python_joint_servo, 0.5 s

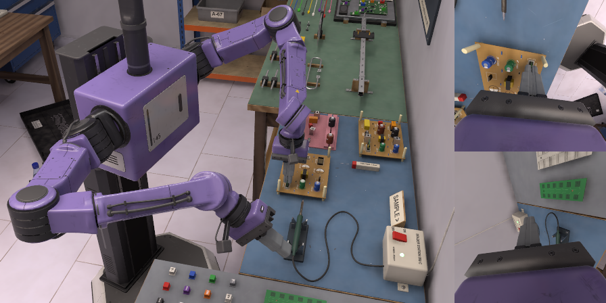R joints 115 70 68 118 52 54 119, 591 -246 954, 74 21 -64, -62 -17 -77, 0. L joints 121 30 56 108 -46 -80 -167, 459 99 847, 0 0 -100, -96 -27 0, 1. Torso joints 637. Base. Camera 834 -920 1748, -39 70 -60, 87 48 -1
right.servo_j([2.011, 1.226, 1.186, 2.059, 0.904, 0.951, 2.084])
right.gripper.move(0.000)
left.servo_j([2.106, 0.531, 0.982, 1.880, -0.799, -1.390, -2.908])
left.gripper.move(0.001)
torso.move(0.637)
base.move(0.000, 0.000, 0.000)

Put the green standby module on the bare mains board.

right.servo_j([2.011, 1.223, 1.187, 2.054, 0.909, 0.951, 2.081])
left.servo_j([2.101, 0.530, 0.979, 1.877, -0.795, -1.388, -2.913])
left.gripper.move(0.000)
